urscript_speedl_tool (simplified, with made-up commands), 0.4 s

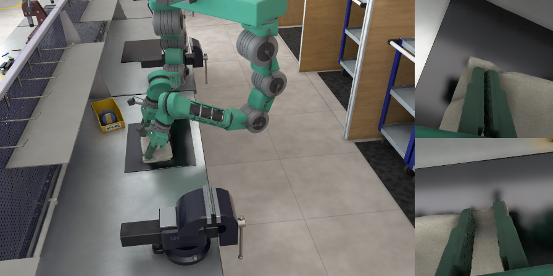R -305 913 1387, -39 91 -11, -26 1 96, 24. L -263 915 1223, -45 88 -12, -26 0 97, 4. Base. Camera 922, -2 56 83, 100 4 0

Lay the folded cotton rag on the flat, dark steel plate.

right: speedl(in_tool([0.001, 0.025, -0.005, 0.00, 0.00, 0.00]), a=5)
right: rq_move(173)
left: speedl(in_tool([0.002, -0.021, -0.006, 0.00, 0.00, 0.00]), a=5)
left: rq_move(172)
set_base([0.000, 0.000, 0.000])
